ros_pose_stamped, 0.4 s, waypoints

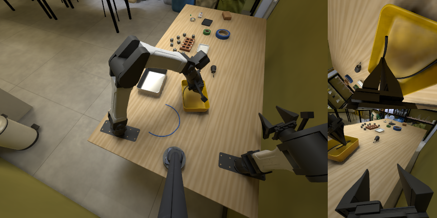R 291 -353 134, 83 44 -34, 54 -79 30, 75. L 375 -56 54, 35 -38 -85, -33 80 -50, 3. Camera -96 19 628, 47 14 -87, 28 -96 0
right_pose: {position: {x: 0.2915, y: -0.3532, z: 0.1336}, orientation: {x: -0.754, y: -0.322, z: -0.571, w: 0.047}}
right_gripper: {position: 0.0750}
left_pose: {position: {x: 0.3753, y: -0.0565, z: 0.0541}, orientation: {x: -0.210, y: 0.940, z: -0.235, w: 0.133}}
left_gripper: {position: 0.0029}

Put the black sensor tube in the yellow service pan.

right_pose: {position: {x: 0.2915, y: -0.3531, z: 0.1335}, orientation: {x: -0.754, y: -0.322, z: -0.571, w: 0.047}}
left_pose: {position: {x: 0.3795, y: -0.0531, z: 0.0219}, orientation: {x: -0.210, y: 0.952, z: -0.154, w: 0.160}}
left_gripper: {position: 0.0000}
